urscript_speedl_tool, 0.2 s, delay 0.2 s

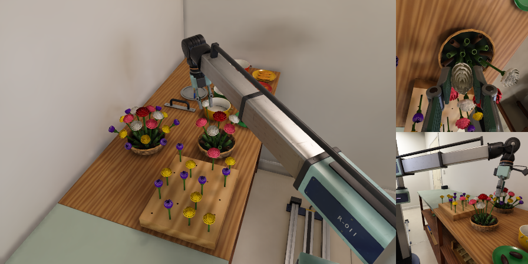R 35 636 946, 20 97 -11, 98 -19 10, 28. Camera 773, 1 64 77, 100 -1 0

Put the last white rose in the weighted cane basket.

speedl(in_tool([-0.004, -0.004, 0.062, 0.00, 0.00, 0.00]), a=5)
rq_move(185)
